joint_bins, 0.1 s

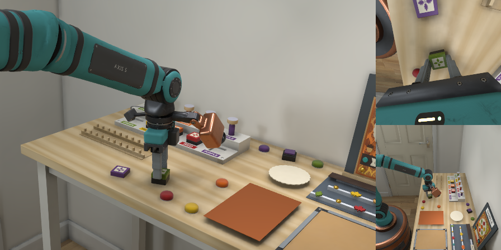R joints -1 -5 119 -2 65 71, 580 1 831, 1 -3 -100, 94 35 0, 37. Base. Camera -275 -630 1380, 78 51 -37, 56 -83 5

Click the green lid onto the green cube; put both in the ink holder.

127 127 124 128 133 127 63 128 128 128
